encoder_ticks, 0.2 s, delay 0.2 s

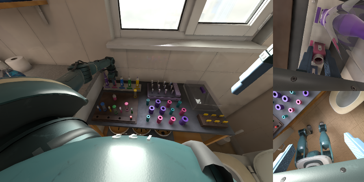R joints 133 39 -95 113 -50 98 -105, 328 -129 468, 0 0 -100, 0 -100 0, 110. L joints 63 47 -74 32 84 -72 102, 522 545 54, 0 1 -100, 88 47 0, 24. Torso joints 444. Base. Head 32 47. Camera 97 42 604, 58 36 -73, 53 -85 0
3562,2496,969,3331,1474,3161,851,110,2767,2581,1204,2408,2999,1225,3204,24,444,0,0,2048,2411,2580

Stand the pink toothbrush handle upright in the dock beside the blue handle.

3562,2496,969,3331,1474,3161,851,110,2766,2577,1205,2402,2999,1228,3201,36,444,0,0,2048,2411,2580
